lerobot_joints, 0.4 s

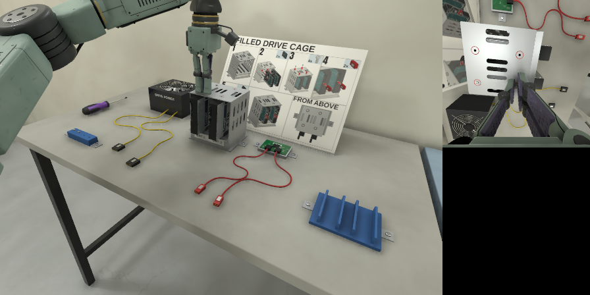R joints -36 109 76 73 75 108 49, 795 -33 164, 0 0 -100, -100 1 0, 5. Torso joints 571. Base. Camera 202 -330 368, 80 32 -51, 40 -92 4
{"j1.pos": -35.8, "j2.pos": 108.5, "j3.pos": 76.3, "j4.pos": 73.5, "j5.pos": 75.3, "j6.pos": 107.8, "j7.pos": 48.6, "grip.pos": 4, "t1.pos": 570.7, "forward.pos": 0.0, "left.pos": 0.0, "turn_left.pos": 0.0}

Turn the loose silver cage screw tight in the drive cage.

{"j1.pos": -36.5, "j2.pos": 107.8, "j3.pos": 75.4, "j4.pos": 74.9, "j5.pos": 75.9, "j6.pos": 107.9, "j7.pos": 74.4, "grip.pos": 5, "t1.pos": 570.4, "forward.pos": 0.0, "left.pos": 0.0, "turn_left.pos": 0.0}
